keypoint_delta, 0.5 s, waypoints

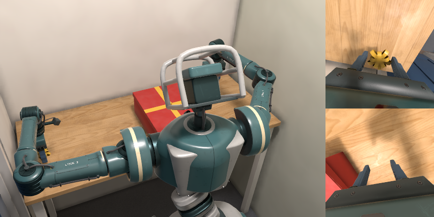R 270 906 1401, -1 100 1, 96 1 29, 59. L -478 958 920, 0 100 0, 42 0 -91, 66. Base. Camera 1033, 1 61 79, 100 -2 0

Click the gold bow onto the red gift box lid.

R500500500 L563436544498500503503501495 B500500500
